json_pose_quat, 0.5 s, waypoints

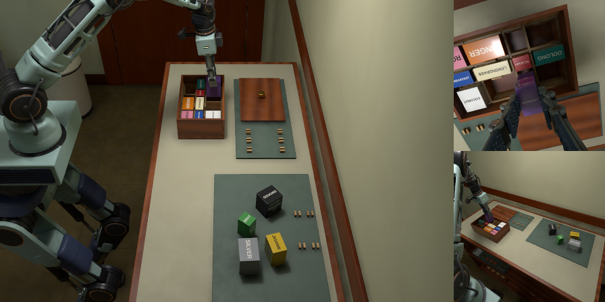R 503 391 146, 12 0 -99, 1 100 0, 31. Base. Camera 528 -906 1077, 1 71 -71, 100 -1 1
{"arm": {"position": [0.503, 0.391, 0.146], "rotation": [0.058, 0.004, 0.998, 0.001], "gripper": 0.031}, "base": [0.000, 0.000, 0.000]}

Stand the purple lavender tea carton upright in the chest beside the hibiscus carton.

{"arm": {"position": [0.503, 0.391, 0.124], "rotation": [0.060, 0.014, 0.998, 0.000], "gripper": 0.019}, "base": [-0.001, 0.000, 0.000]}
